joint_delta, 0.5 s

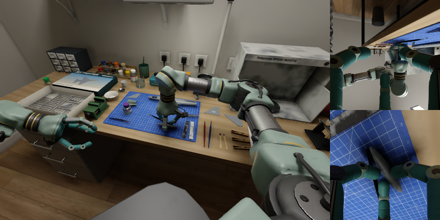R joints 78 50 -76 101 -137 119 111, 499 -287 17, 0 0 -100, 21 98 0, 15, tips 0 -16 132, 16 9 133, -12 5 132. L joints 66 22 -50 67 -101 109 14, 538 22 90, -32 -81 -50, 90 -8 -43, 52, tips 0 34 147, 29 -17 147, -29 -17 146. Torso joints 199. Camera 100 -43 495, 67 -39 -64, -50 -87 0

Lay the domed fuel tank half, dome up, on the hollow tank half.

R506620485470543455294486t500500500i496497498m502501499 L500500500499500500499501t500500500i500500500m500500500
